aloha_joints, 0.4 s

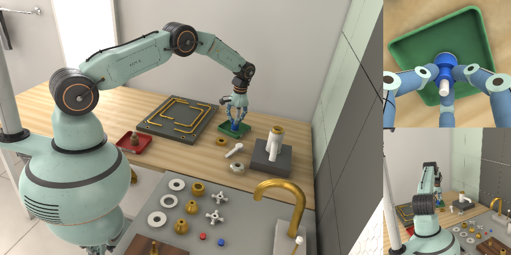R joints 41 63 56 4 58 -55, 489 -436 53, -1 0 -100, 98 22 -1, 18, tips 0 -19 147, 13 7 147, -15 9 147. Torso joints 301. Base. Camera -609 -526 696, 81 22 -54, 29 -96 4
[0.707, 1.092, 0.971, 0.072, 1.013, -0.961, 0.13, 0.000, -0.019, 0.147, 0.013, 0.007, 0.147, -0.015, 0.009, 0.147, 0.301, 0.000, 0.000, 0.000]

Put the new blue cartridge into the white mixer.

[0.708, 1.081, 0.975, 0.071, 1.020, -0.961, 0.01, 0.000, -0.008, 0.142, -0.001, -0.001, 0.139, -0.003, 0.001, 0.140, 0.301, 0.000, 0.000, 0.000]
